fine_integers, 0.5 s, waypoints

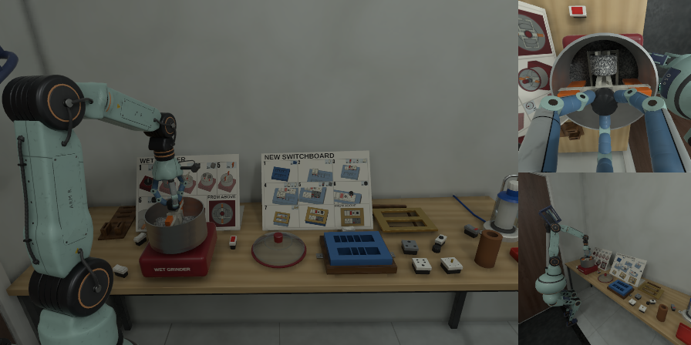R 353 -42 231, -1 0 -100, -93 38 1, 32, tips 0 -24 145, 21 12 146, -21 13 146. Base. Camera -480 -523 724, 89 21 -41, 20 -98 -5
35272,-4245,23066,17466,-25981,-126,3241,0,-2400,14529,2055,1174,14572,-2147,1271,14555,0,0,0

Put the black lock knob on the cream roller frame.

35258,-4241,22961,10003,-29710,-107,1788,0,-104,13430,-1000,-465,12672,653,-632,12755,-5,-1,0
